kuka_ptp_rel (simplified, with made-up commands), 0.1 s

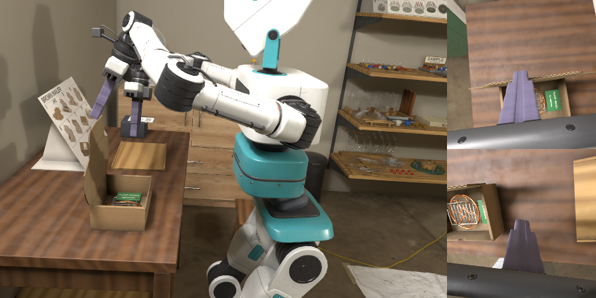R joints 97 56 -86 105 104 -84 69, 460 -204 176, 6 29 -96, -33 -90 -29, 0. L joints 107 17 -78 86 -98 98 -115, 547 40 307, 42 -2 -91, -5 -100 0, 0. Torso joints 330. Base. Camera 371 1118 604, -16 -93 -33, -99 14 9

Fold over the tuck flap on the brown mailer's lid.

L: PTP_REL {A1 -0.01, A2 -0.02, A3 -0.01, A4 -0.05, A5 -0.01, A6 -0.01, A7 -0.03}
